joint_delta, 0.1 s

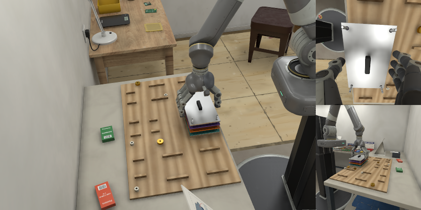R joints 0 21 2 130 -10 32 -13, 465 13 92, 1 0 -100, 99 15 1, 133, tips 0 -80 176, 30 77 178, 0 77 178, -30 76 179. Torso joints 813. Base. Camera 560 1025 966, 6 -76 -65, -100 -2 -7

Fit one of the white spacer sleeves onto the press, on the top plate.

R500493500500498508497501t500500500i500500500m500500501r500500500 B500500500
